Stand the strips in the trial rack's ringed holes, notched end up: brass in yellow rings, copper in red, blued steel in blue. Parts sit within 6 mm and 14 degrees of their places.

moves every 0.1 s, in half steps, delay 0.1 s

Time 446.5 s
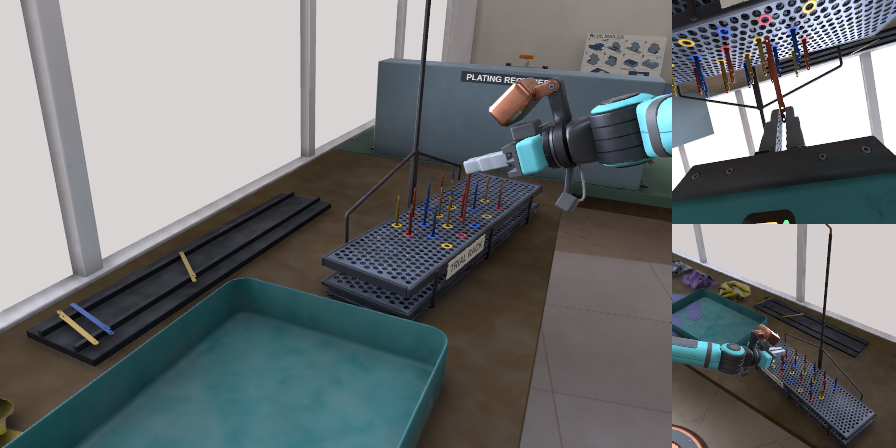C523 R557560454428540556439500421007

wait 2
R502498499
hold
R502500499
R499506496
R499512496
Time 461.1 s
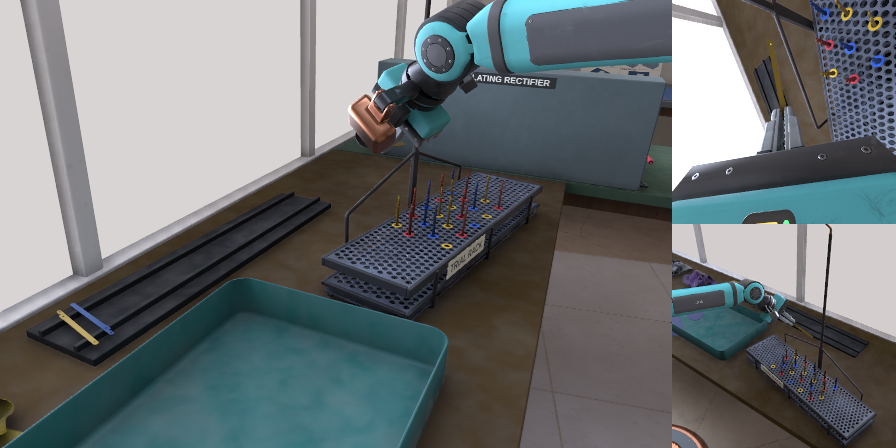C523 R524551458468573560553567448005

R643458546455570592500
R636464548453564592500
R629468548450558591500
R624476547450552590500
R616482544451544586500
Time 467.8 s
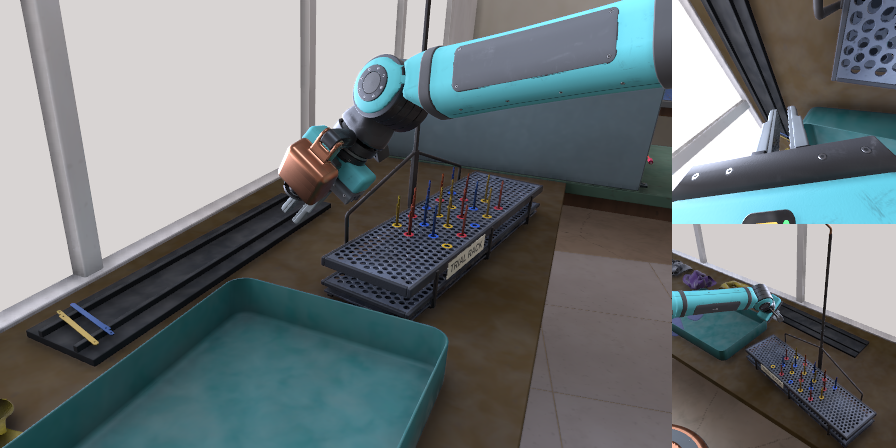C523 R483574431443581512573557462013

R356536432532426464500
R357536432532424463500
R357536435530424462500
R357538436527422462500
R360540439526422463500
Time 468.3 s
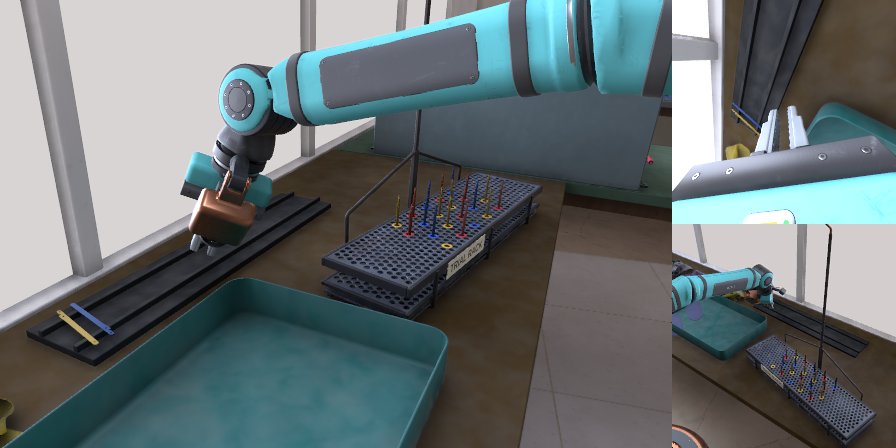C523 R452582417463593507591535520013

R369542444523426466500
R384540450519434469500
R409540461516446475500
R431536472512458481500
R457530482508472488500
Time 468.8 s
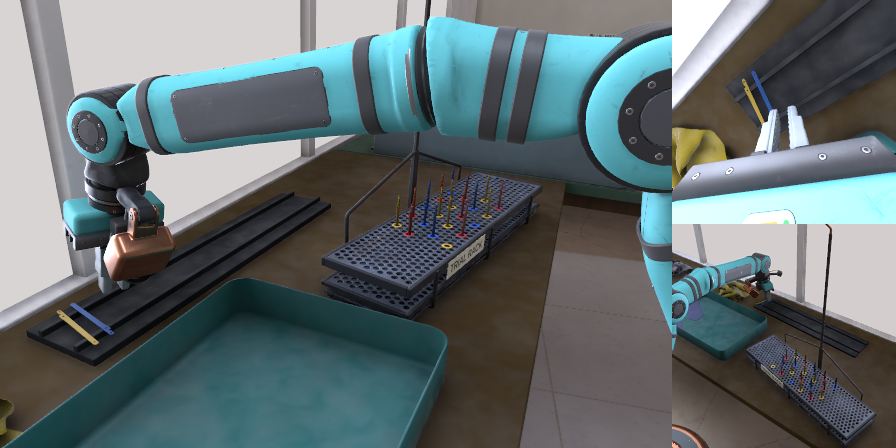C523 R426591406483598508574507567013

R476520490504484493500
R490512495
R499502498500496500500
hold
hold
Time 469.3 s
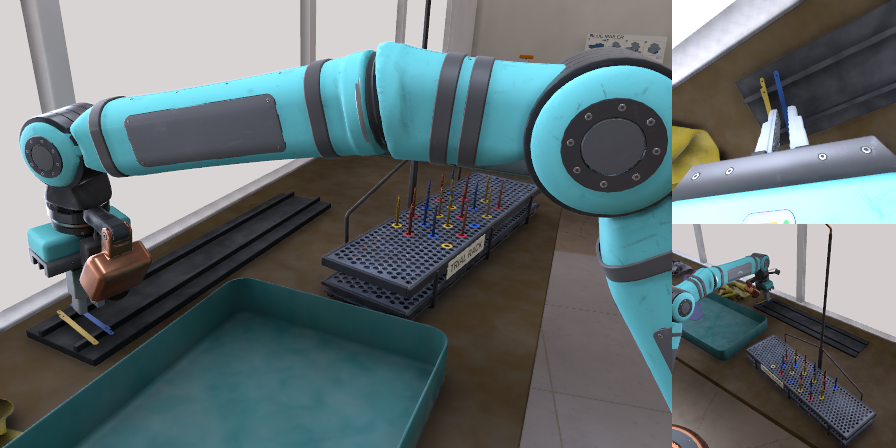C523 R419596403488599510564500577013

hold
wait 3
R504496502
hold
hold
hold
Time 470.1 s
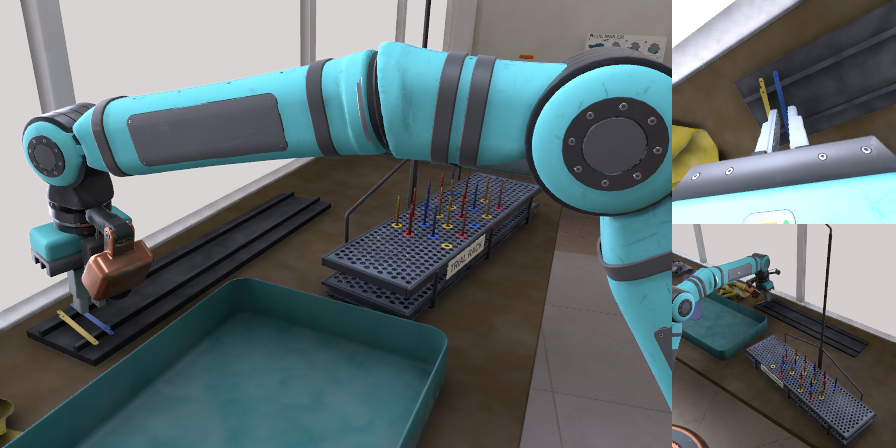C523 R420596403488599510564500577013

R503496500
hold
R503498500
R503510500
R503524500500502500500
R503530500
R503528500
R503518500
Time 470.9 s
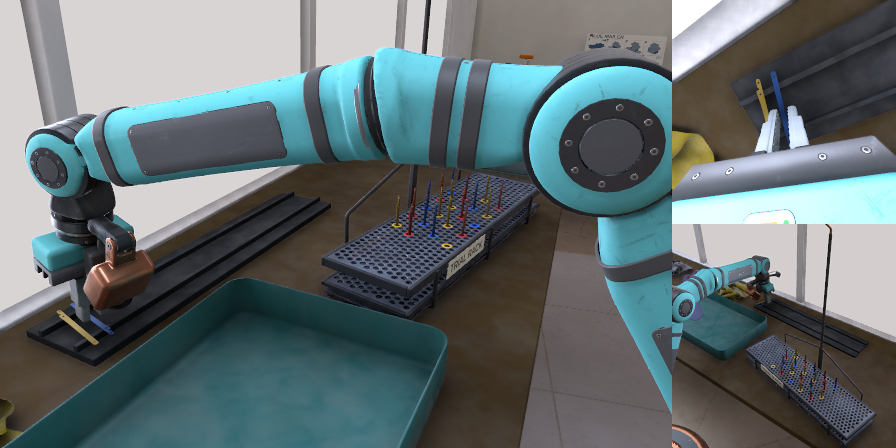C523 R420600404488599510564500576013

hold
hold
hold
R503496500500500500497
R503496500500500500496
hold
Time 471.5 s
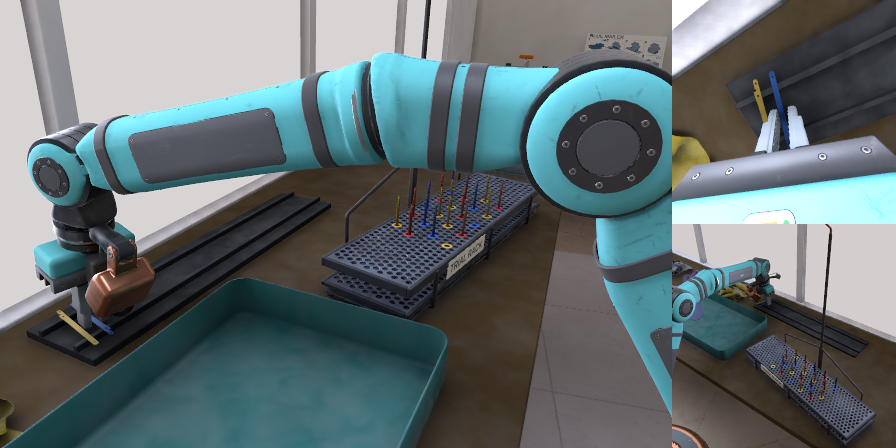C523 R420602404488599510565500576012

R502496499500500500497
hold
hold
hold
hold
R504484502
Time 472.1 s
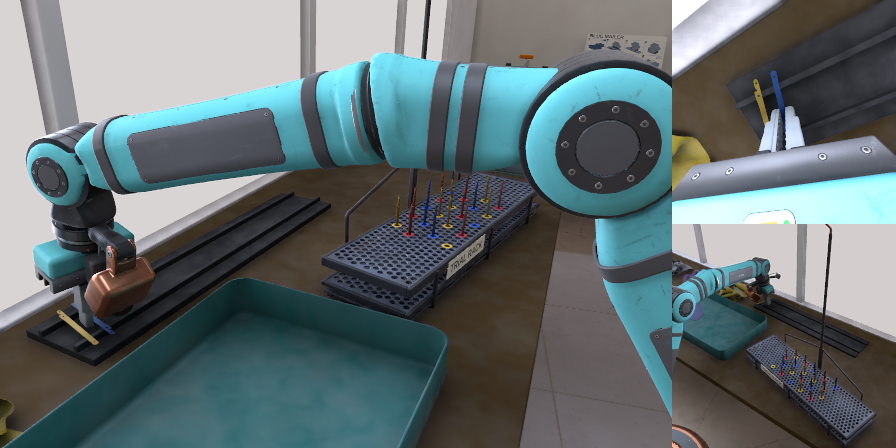C523 R420602403488599510565500576007

R508470509
R520466530
R534472555500504500500
R547482578500506500500
R555490592500508500500
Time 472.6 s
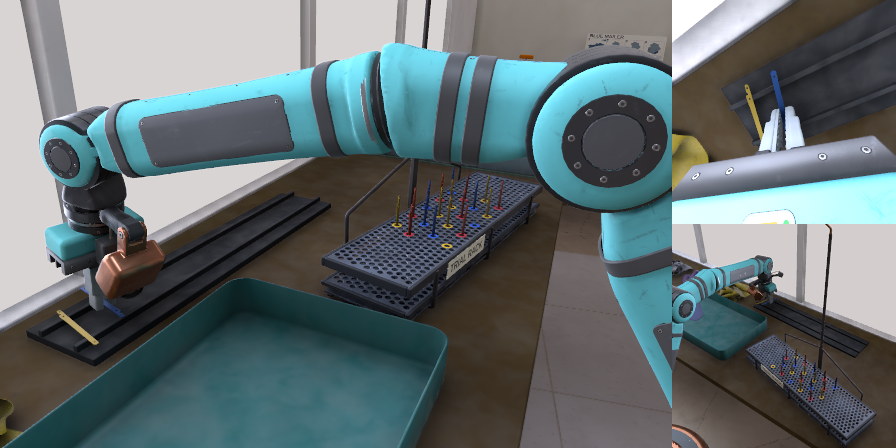C523 R423598409488599510565500576007

R559494598500506500500
R559496600500506500500
R559496601501508501500
R561496602501508501500
R561496602500508500500
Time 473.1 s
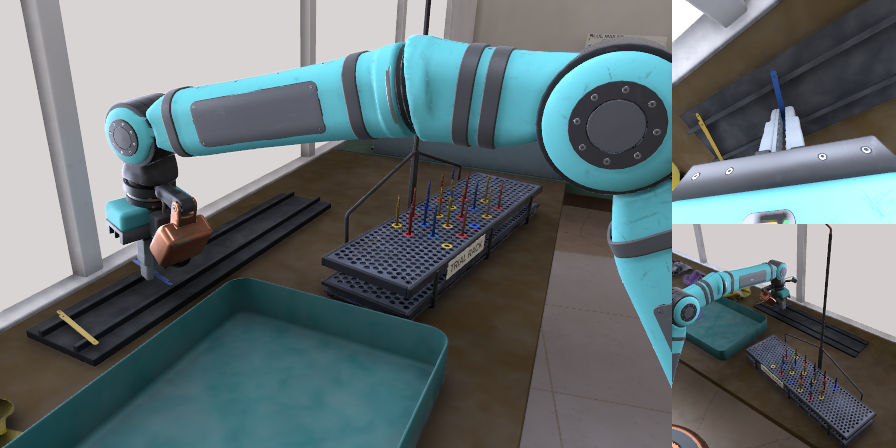C523 R435597430488599510569500572007

R560498603501508499500
R560498601501508499500
R560498599
R555498592500506500500
R547504581500506500500
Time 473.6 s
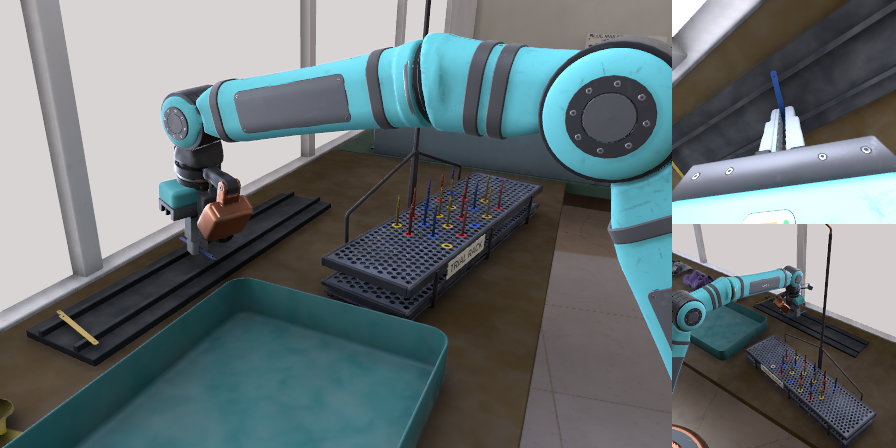C523 R447597451489599511573500569007

R536512558
R523518537
R512520516
R506518505
R504512501
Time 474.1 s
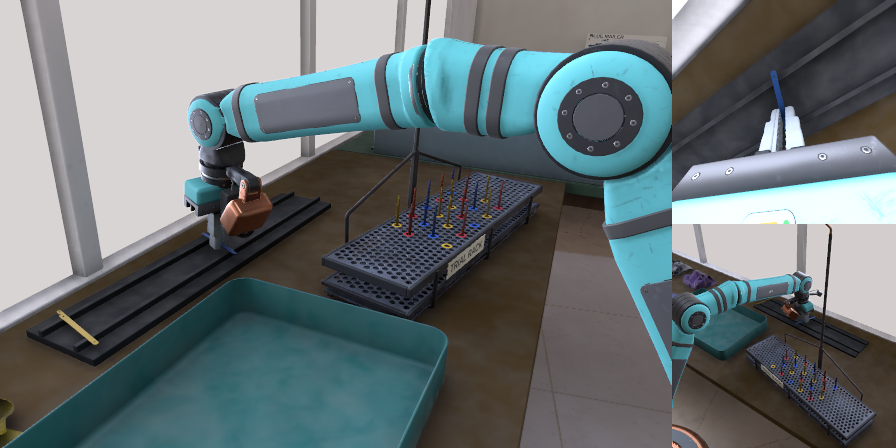C523 R452601461490599511574500567007

R503504500
hold
hold
R501498499500500500507
hold
hold
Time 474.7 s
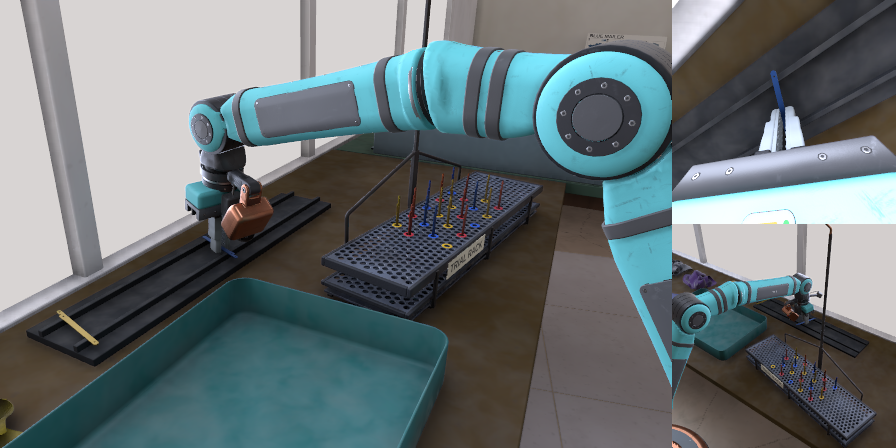C523 R452602461490599511574500567007

R503496500
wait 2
R503484500
R501472499501500501500
R507462493506500505500
R513460485513500512500
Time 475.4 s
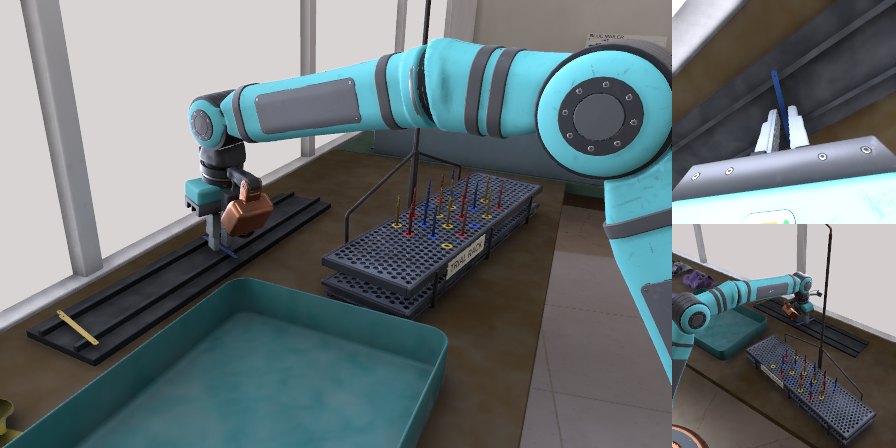C523 R453600461489599512574500567014

R524468470524500521500
R533480460533500529500
R536488457534500531500
R532494462531500528500
R521496473522500520500
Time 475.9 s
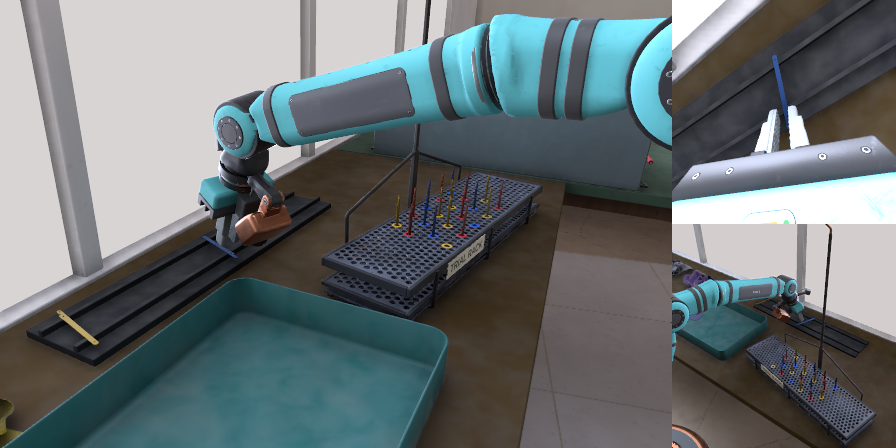C523 R458595455474592530574500567014

R515498484512500514500
R508496491506500508500
hold
hold
hold
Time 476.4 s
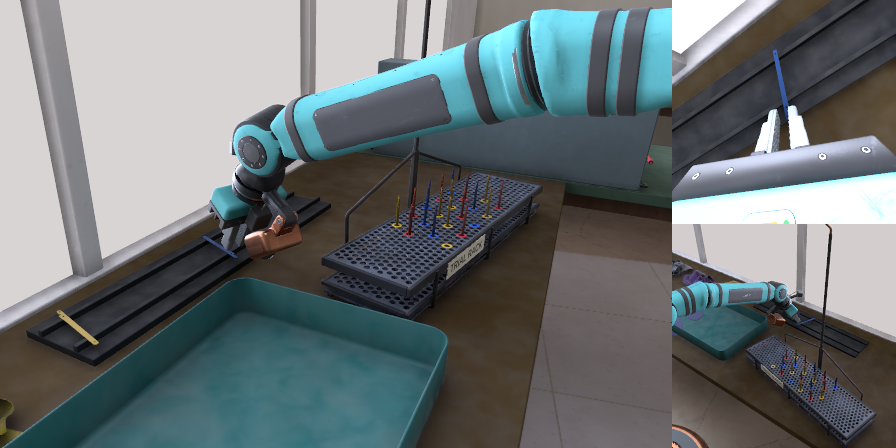C523 R460595452466586537574500567014

R504512501
R506526503
R503534503
R501530501
R503518500
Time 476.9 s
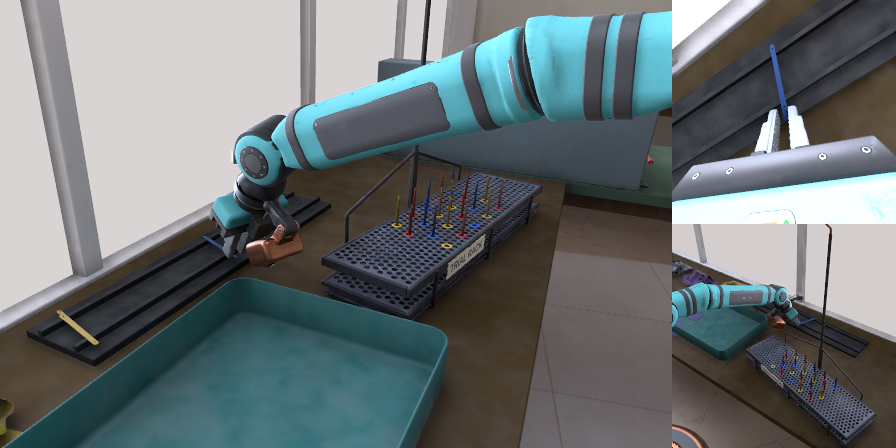C523 R460599452466586537574500567014

hold
hold
hold
hold
R500498500501500499497
R500496500501500499496
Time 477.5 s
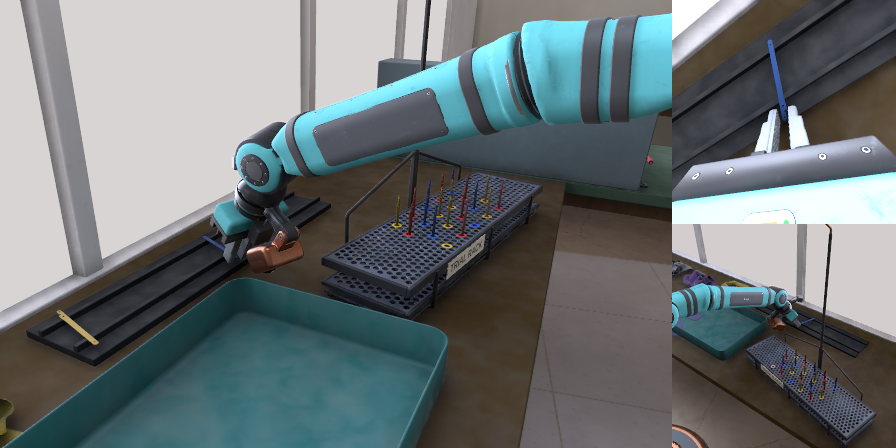C523 R460601452466586537574500567014

hold
R503496500500500500497
hold
hold
hold
hold
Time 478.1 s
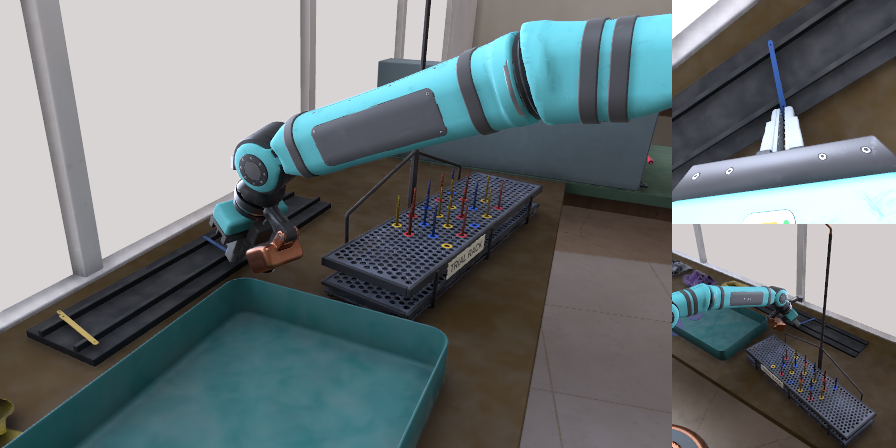C523 R460601452467587537574500567005

R501482499500500500496
R504464498499502501497
R517440499495510509500
R534422501491522519508
R563404504484540534500
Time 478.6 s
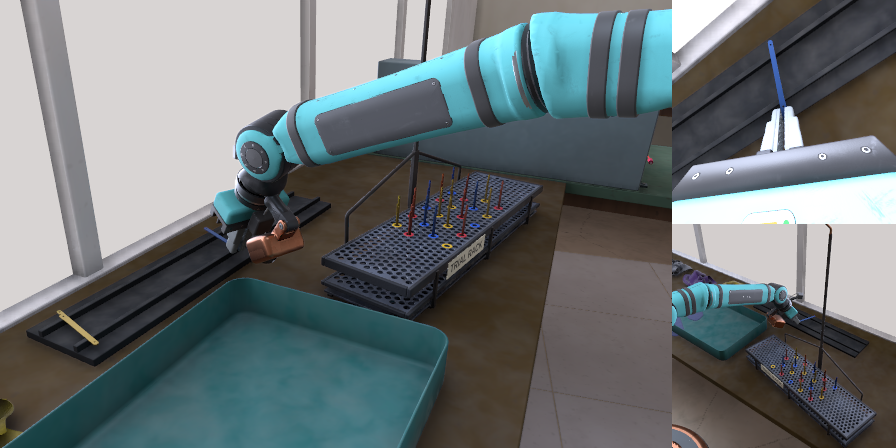C523 R461595452466586537576502564005

R587392504478554546500
R607388505473562555508
R620390506470564559500
R626394509469564561500
R630396511469562561500
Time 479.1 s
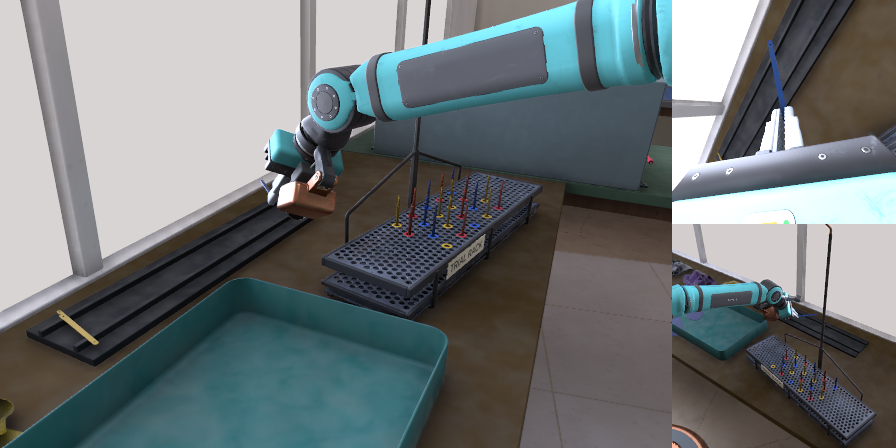C523 R481573453452578539587540527005

R633400513470562561500
R636404513469562562500
R640410513465562561500
R644416514461562563500
R648424516454564565500
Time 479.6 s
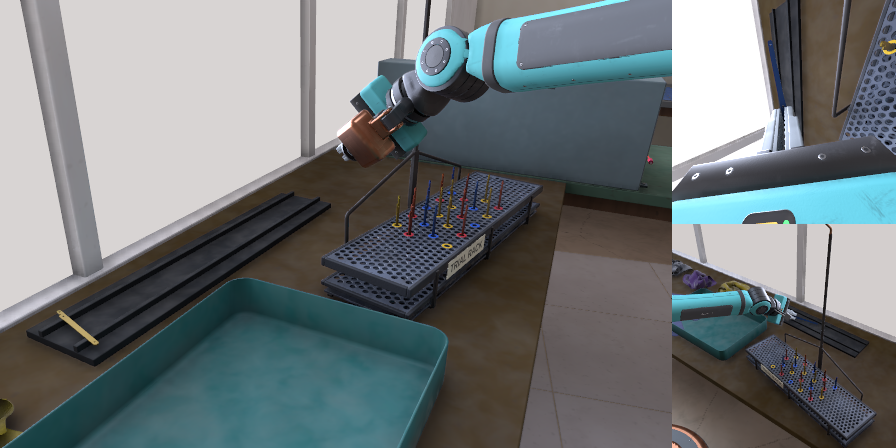C523 R509553456439564547561576477005

R650434518445568568500
R647448519435570569500
R644462518426572571500
R639476518422570570500
R633486518418568569500
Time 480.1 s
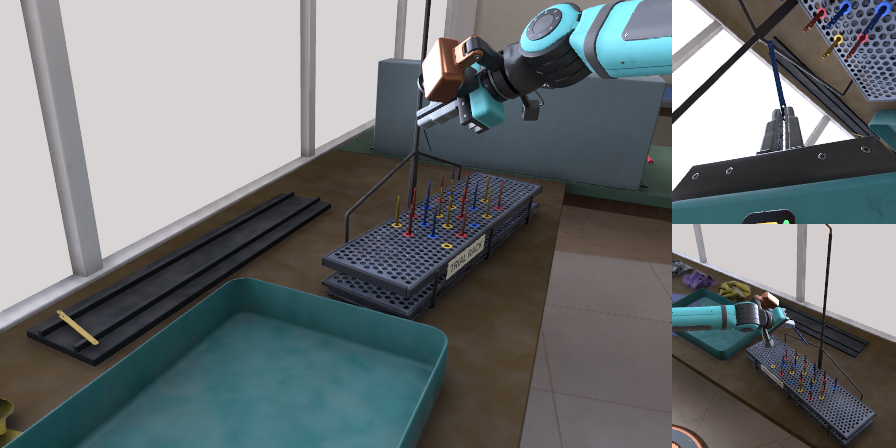C523 R540542460434554553497568426005

R620498518422562567500
R605508517430556560500
R584518514443544550500
R563528511457534539500
R539546506473522524500
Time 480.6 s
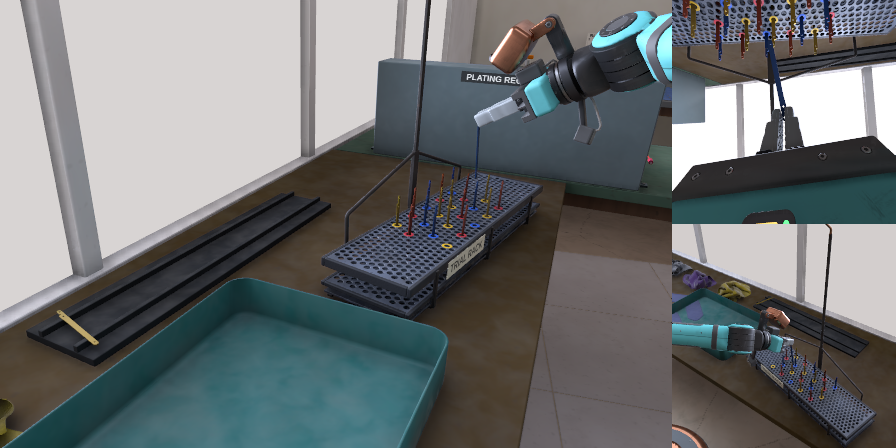C523 R563543464432551553444511418005

R521564502485512513500
R509576498
R503578498
R500560497
R500540497
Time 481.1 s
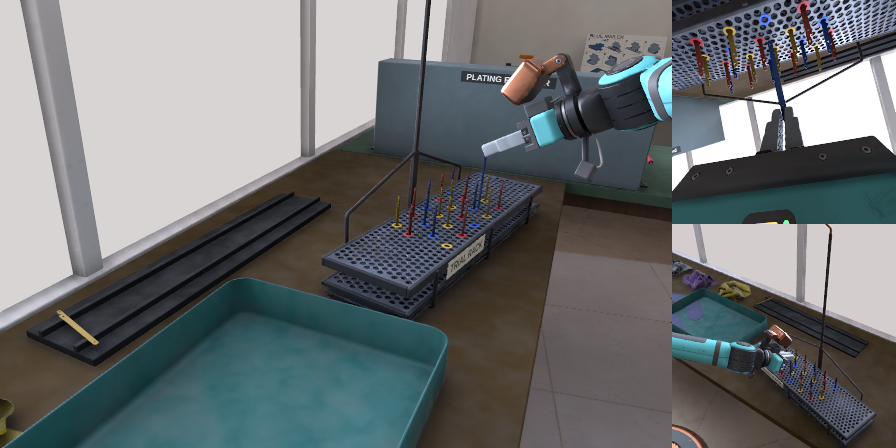C523 R566557465432550553438498422005

hold
R502506499
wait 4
R500498497
R499498496
hold
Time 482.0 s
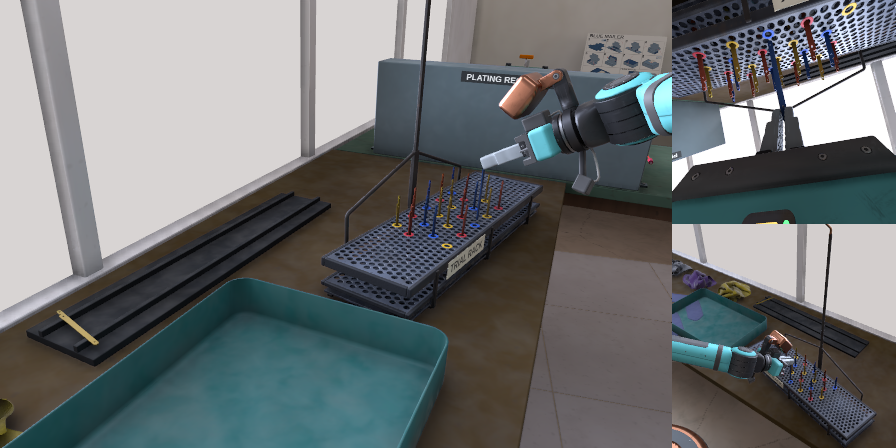C523 R566561465432551553438499421005

hold
hold
R499504498502500499500
R496508498503500498500
R497512500
R499516498
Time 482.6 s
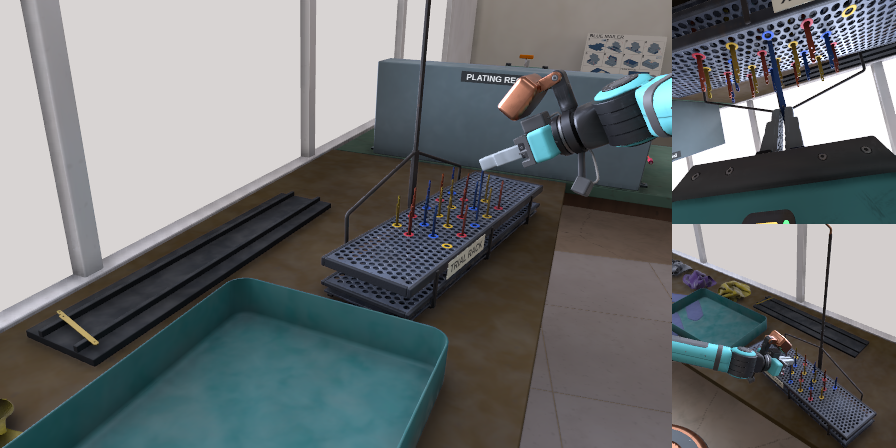C523 R566561464432551553438499421005

R500524497
R500534497
R502544499
R502552499
R502552499
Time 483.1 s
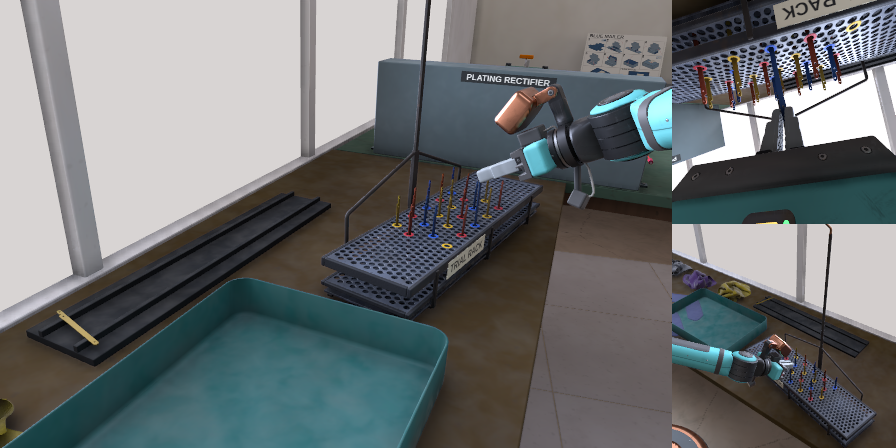C523 R566567464432551554438500421005

R500546497
R500534497
R500524497
hold
hold
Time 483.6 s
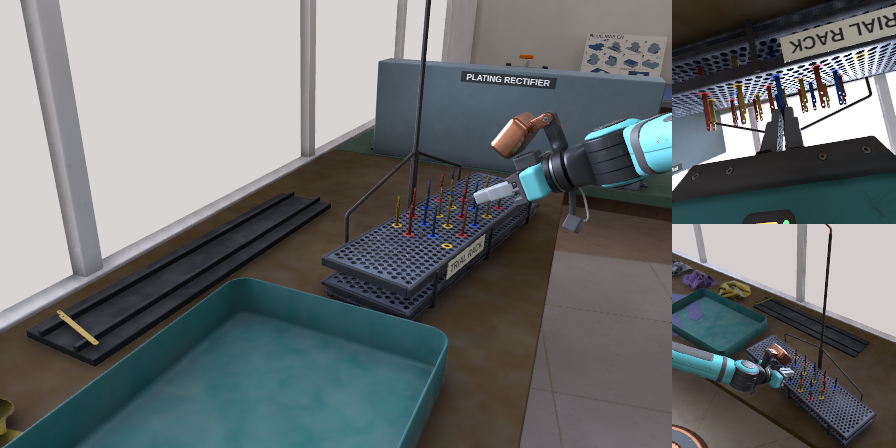C523 R566577464432550554438500421005

hold
hold
R502498499500500500510
R502498499500500500508
hold
hold
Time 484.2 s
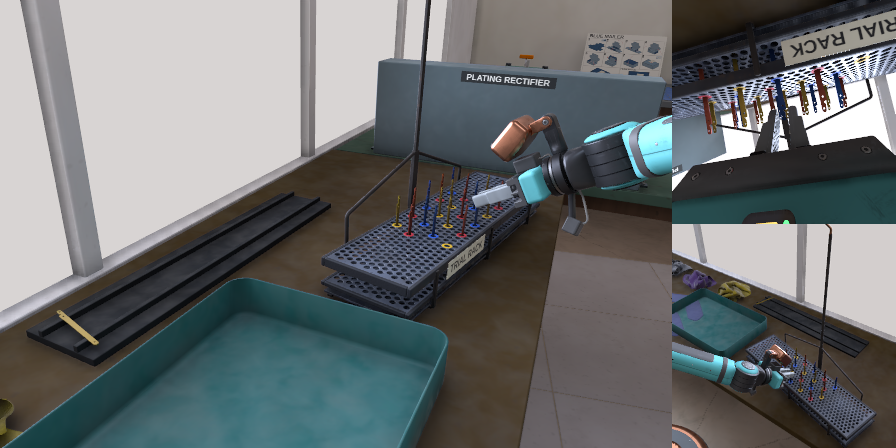C523 R566578465432551553438500421015

hold
hold
hold
hold
R500482497
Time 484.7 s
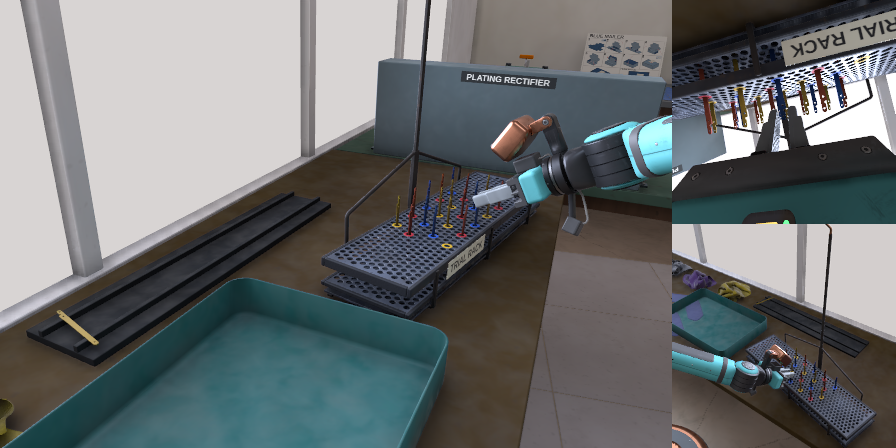C523 R566578465432551553438500421013

R498464497
R481448489500498500500
R458442482497498500500
R419448465495494497500
R385458450491492495500
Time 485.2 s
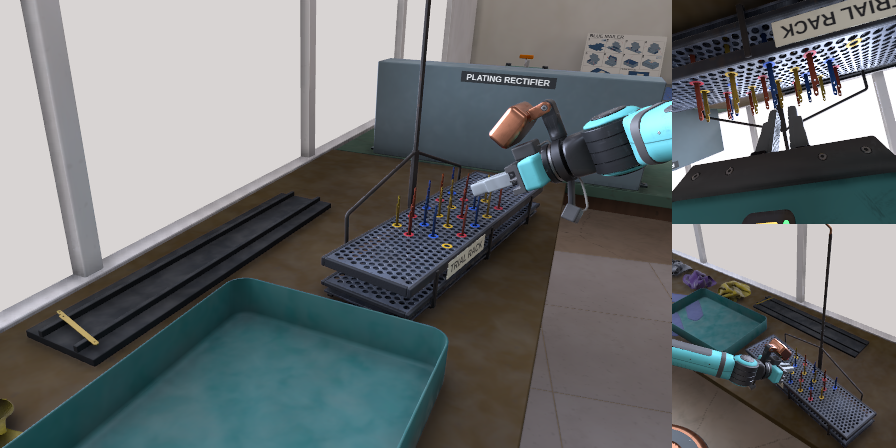C523 R563571463432551553439500421013

R360474439490490493500
R348486434488488491500
R345500430487488489500
R343508430486488490500
R344514427485488488500
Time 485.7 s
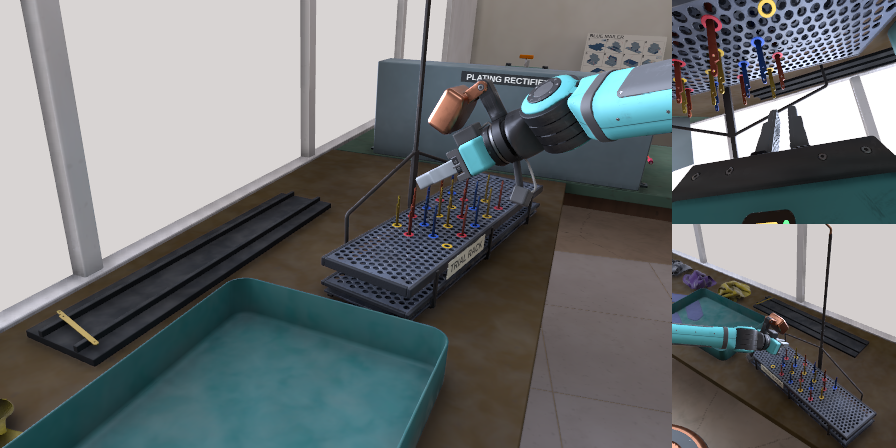C523 R535566452432559544444497417013

R344518428485488488500
R345522428483490485500
R345526429483492484500
R346528427482494483500
R348532427482494481500
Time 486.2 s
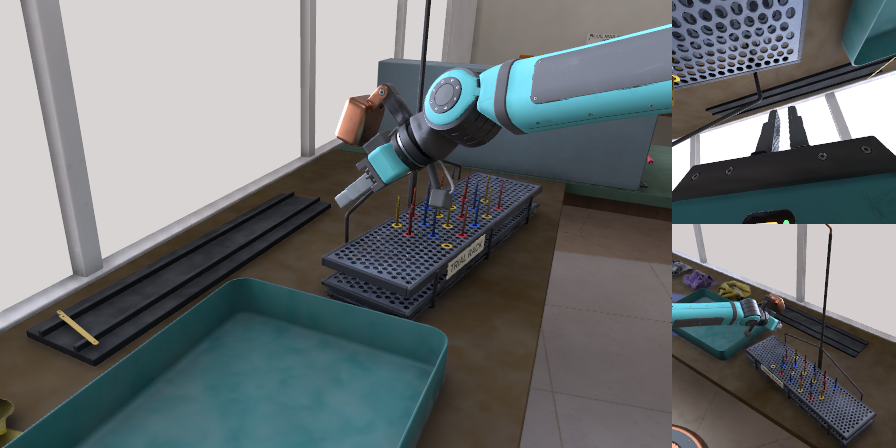C523 R503570438436570532449493414013

R349532428482496478500
R350534429481500476500
R351534429482502476500
R352534429483504475500
R354534431484506473500
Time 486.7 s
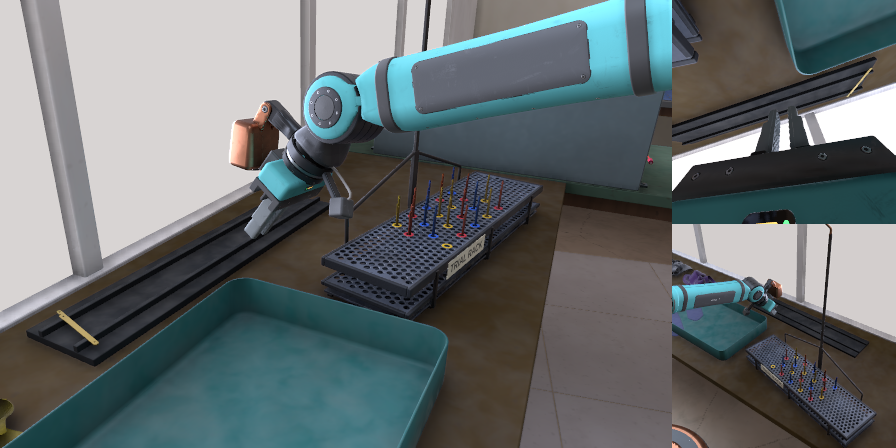C523 R471577423448583522449490415013

R355536431485508472500
R356536432485512469500
R358538433486512468500
R364540436488514469500
R373542441489514471500
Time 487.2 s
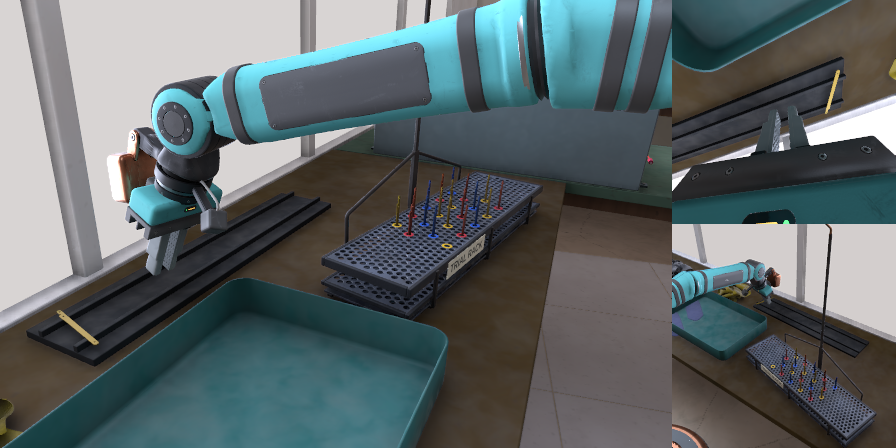C523 R439585409469594514442493419013

R394542450492512476500
R419540462493510482500
R450532474495506488500
R473522486
hold
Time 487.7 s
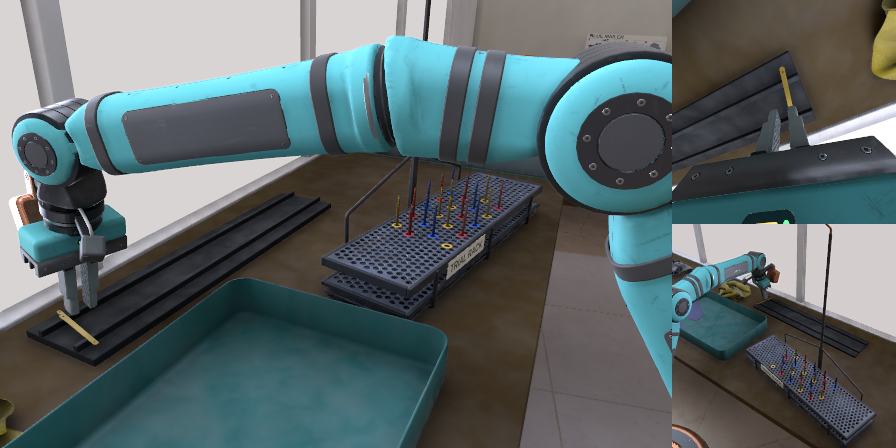C523 R418594399487599511434499425013

R497502497
R502498499500500500500
R502498499
hold
hold
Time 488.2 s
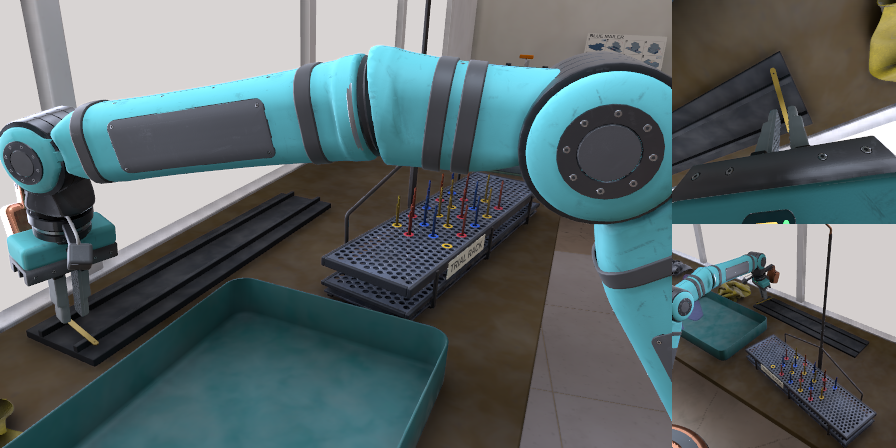C523 R416596398488599510434500425013

hold
hold
R504496502
hold
R504496502
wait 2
R503510500
R503524500
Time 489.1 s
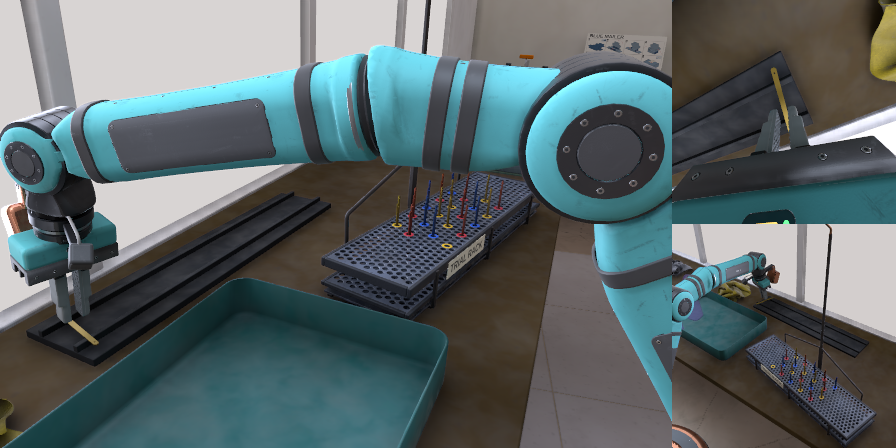C523 R416596398488599510434500425013

R503532500
R503528500
R503516500
hold
hold
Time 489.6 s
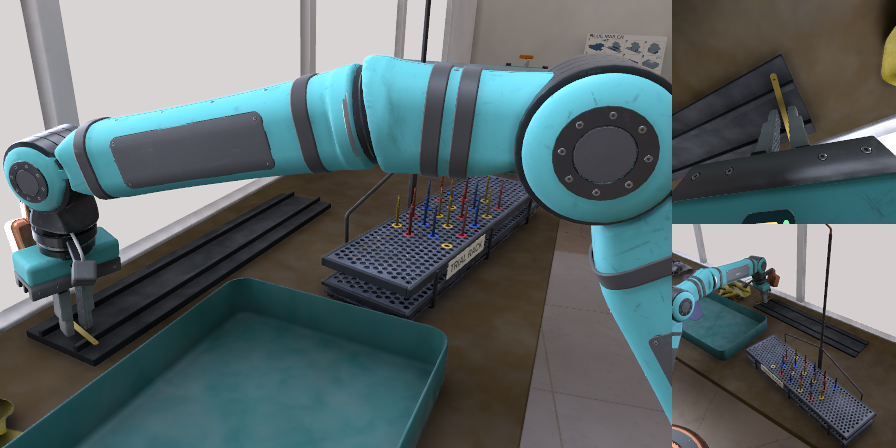C523 R417602398488599510434500425013

hold
hold
R502496499500502500497
R503496500500502500496
hold
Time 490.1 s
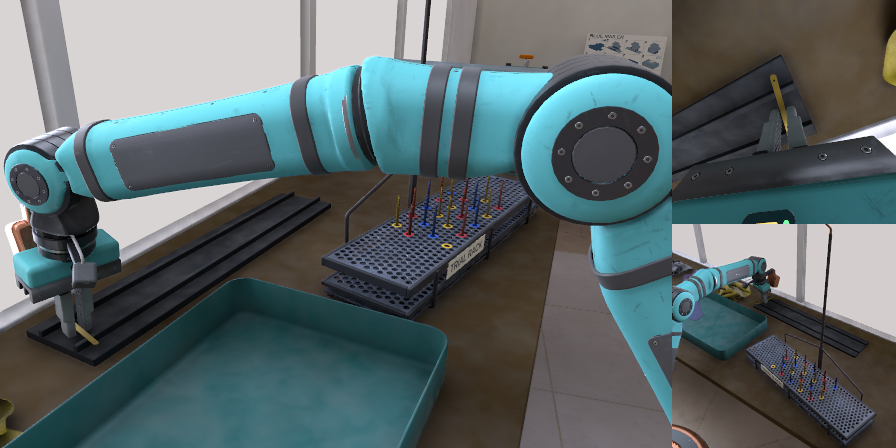C523 R416602398488599510434500425008

R503496500500500500497
hold
hold
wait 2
R503484500500502500500
R504472504500508500500
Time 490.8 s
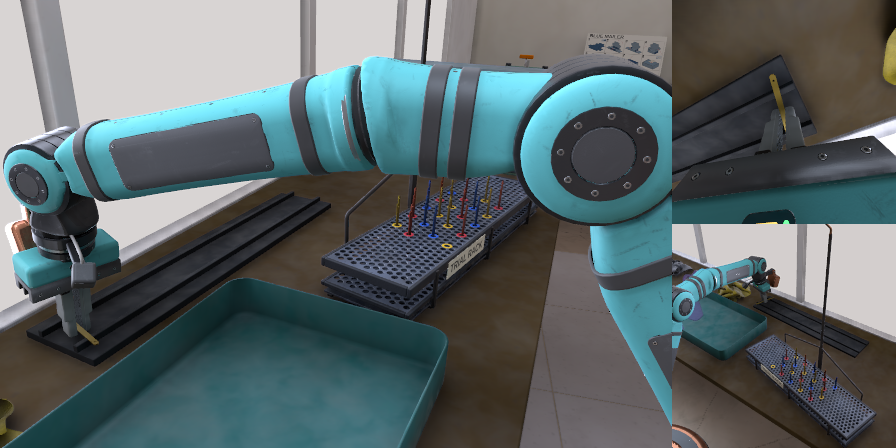C523 R417602398488599510433500425007

R512466516500528500500
R521472532500552500500
R532480550500582500500
R540490563500606500500
R546494571500622500500
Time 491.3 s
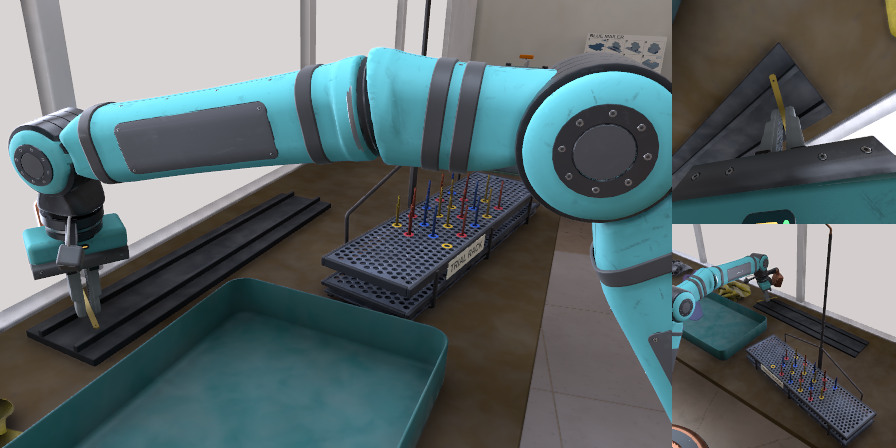C523 R420597404492599513413500451007

R550496575501628498500
R549496576502630500500
R550496577502630500500
R551496576502632500500
R549496576499632498500
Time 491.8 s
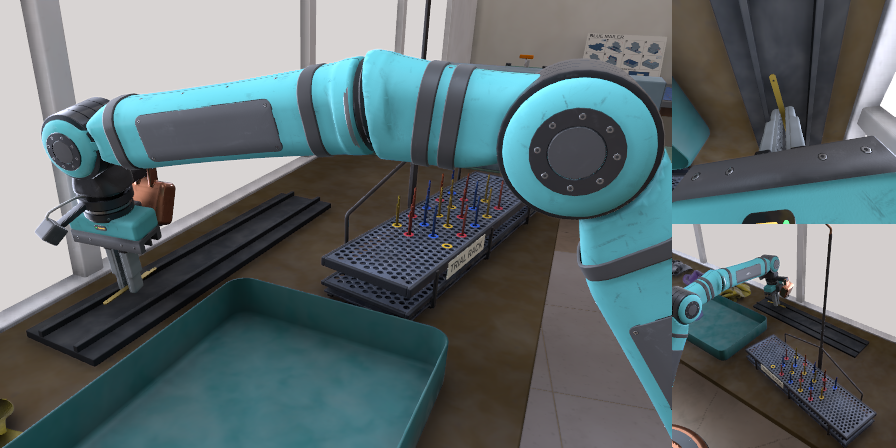C523 R430597420506599514409500541007

R548496576499630498500
R549496574500630500500
R547496573501626498500
R547498569501622498500
R540500562501606498500
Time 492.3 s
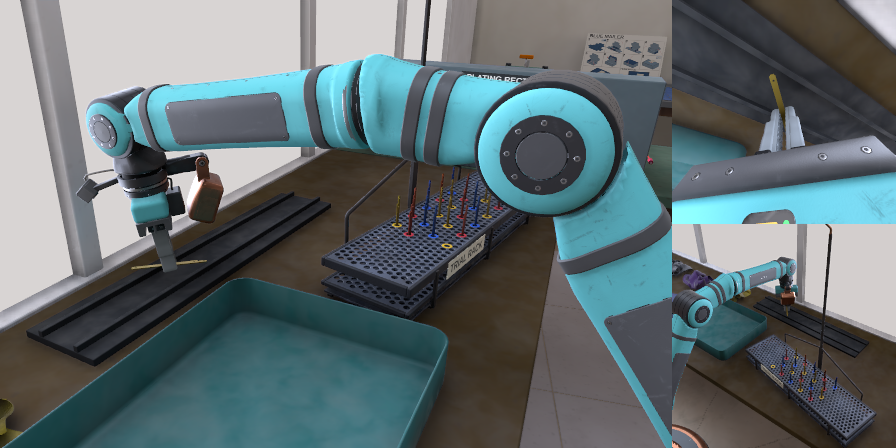C523 R439597435515599503480500598007

R535504550500588500500
R526510535500562500500
R516518522500540500500
R509520512
R504520505
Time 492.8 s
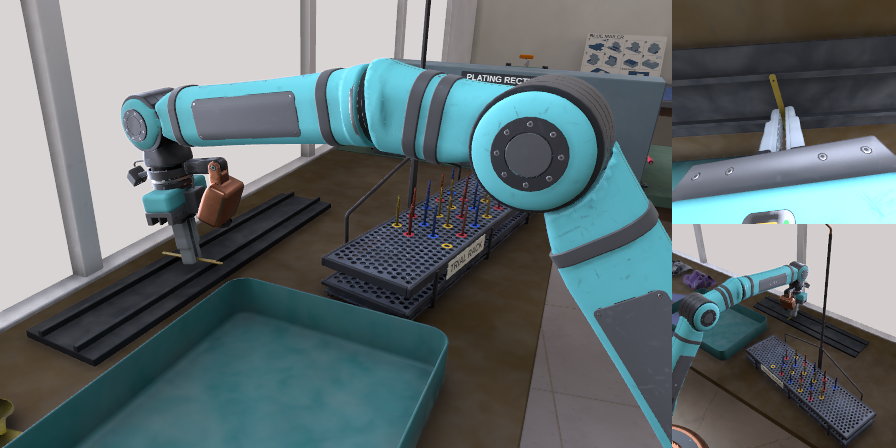C523 R445599444515599495533500595007

R503512501
hold
hold
hold
R502496499500500500507
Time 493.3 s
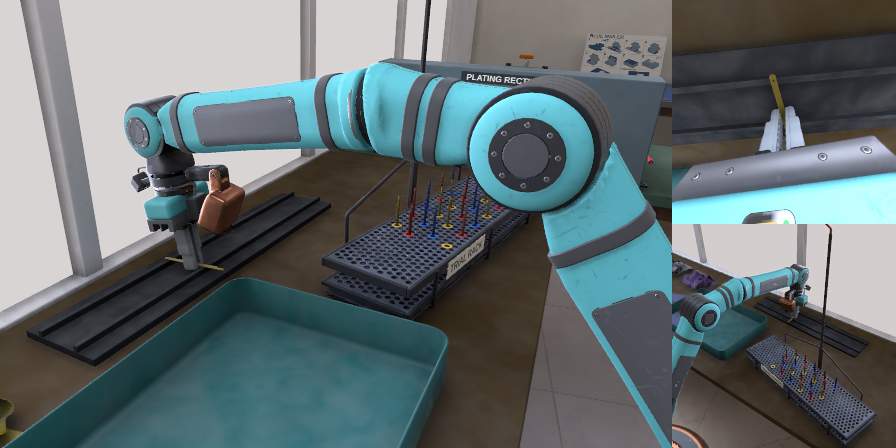C523 R445602444515599495534500594007

hold
hold
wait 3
R504482499
R506468498501500504500
R515460495506500517500
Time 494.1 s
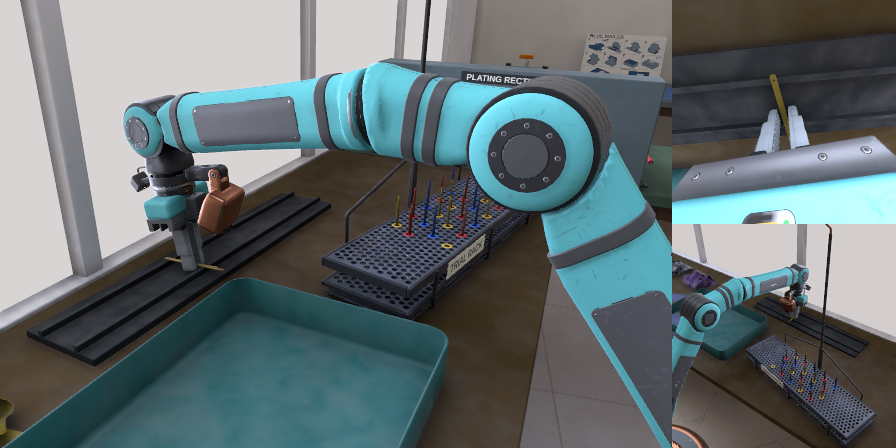C523 R445602444515599495534500594014

R526462490512500534500
R539470486518500551500
R548480480522500562500
R548490480523500564500
R545494484522502560500
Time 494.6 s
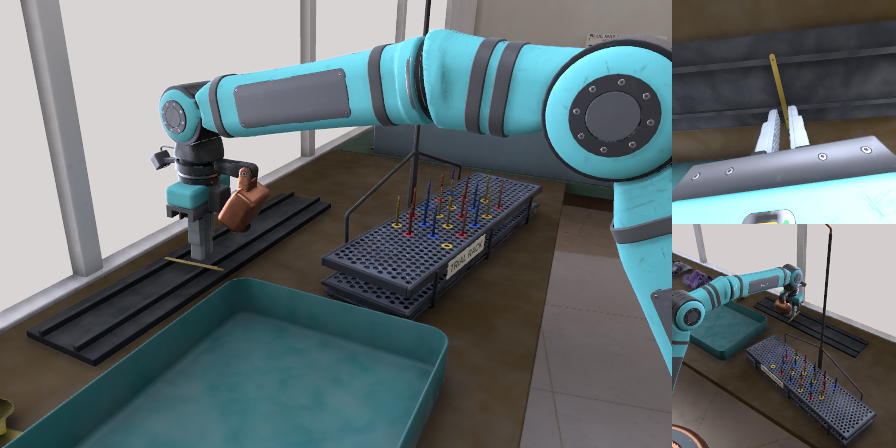C523 R450595442491600503534500594014

R536496489516502545500
R525498493511500530500
R513498495506500515500
hold
hold
